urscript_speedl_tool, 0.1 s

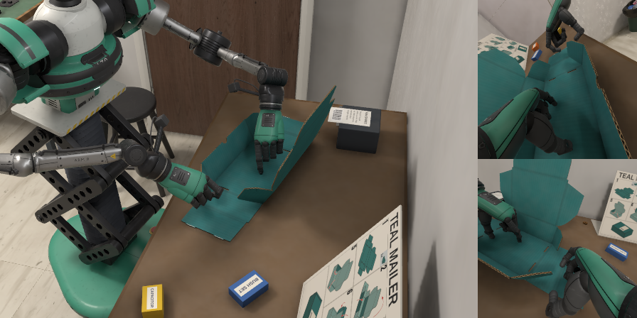R -106 821 890, 19 90 40, 92 -2 -40, 32, tips 15 14 108, 16 79 109, 6 44 74, -10 40 66, -22 39 60. L 47 844 1047, 1 100 0, 14 0 99, 51, tips 15 -1 125, 15 -92 125, 6 -43 74, -10 -41 66, -21 -39 60. Base. Camera 861, -1 63 78, 100 2 0

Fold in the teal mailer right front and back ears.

speedl(in_tool([0.090, 0.078, 0.056, 0.01, 0.14, 0.04]), a=5) # right
rq_move(169) # right
set_thumb([0.000, 0.000, 0.000]) # right
set_index([0.000, 0.000, 0.000]) # right
set_middle([0.000, 0.000, 0.000]) # right
set_ring([0.000, 0.000, 0.000]) # right
set_little([0.000, 0.000, 0.000]) # right
speedl(in_tool([0.000, 0.000, 0.000, 0.00, 0.00, 0.00]), a=5) # left
rq_move(116) # left
set_thumb([0.000, 0.000, 0.000]) # left
set_index([0.000, 0.000, 0.000]) # left
set_middle([0.000, 0.000, 0.000]) # left
set_ring([0.000, 0.000, 0.000]) # left
set_little([0.000, 0.000, 0.000]) # left
set_base([0.000, 0.000, 0.00])
